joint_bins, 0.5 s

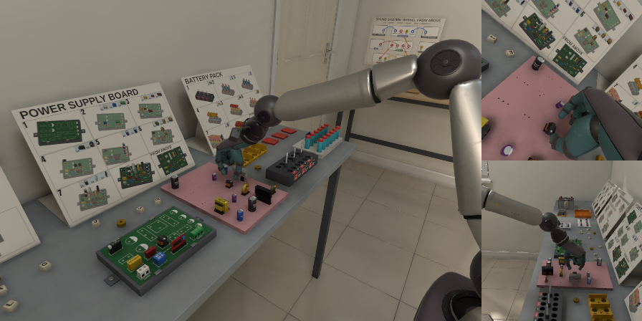R joints 30 38 38 81 -32 32 13, 684 -26 837, 0 0 -100, 100 6 0, 16, tips 15 25 124, 16 69 125, 6 44 74, -10 41 66, -22 39 59. Torso joints 482. Base. Camera 182 515 1251, 58 -68 -45, -76 -65 2

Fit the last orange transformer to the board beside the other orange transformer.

124 133 121 133 124 117 133 43 128 128 128 128 128 128 128 128 128 128 128 128 128 128 128 128 128 128 128
